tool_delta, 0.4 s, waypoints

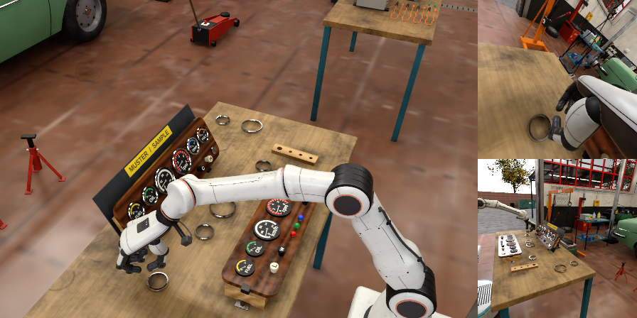R -235 1073 824, 1 100 0, -98 1 -21, 3, tips 25 49 153, 25 84 156, 9 62 105, -14 57 93, -30 55 84. Base. Camera 1114, 2 62 78, 100 -3 0

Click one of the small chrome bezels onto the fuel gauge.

R502499503500500500502t500499501i499501501m500500501r500500500l500500500 B500500500
